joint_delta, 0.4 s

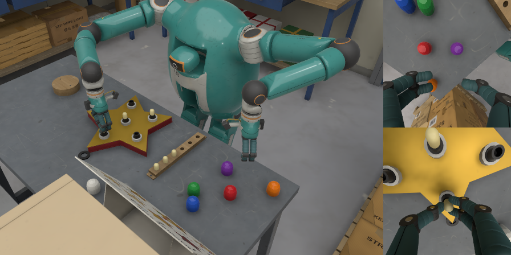R joints 83 41 -65 86 82 -88 -21, 513 -88 74, 4 5 -100, 15 99 5, 4, tips 0 -12 143, 12 11 145, -12 9 145. L joints 88 110 -83 123 -76 78 -109, 318 419 142, -2 0 -100, -77 -64 2, 48, tips 0 33 129, 12 -32 131, -12 -32 131. Torso joints 480. Base. Camera 1048 808 948, -57 -49 -66, -66 75 1

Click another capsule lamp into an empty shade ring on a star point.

R515486493479511473494501t500498500i500502500m500502500 L503504503504501502501500t500500500i500500500 B500500500
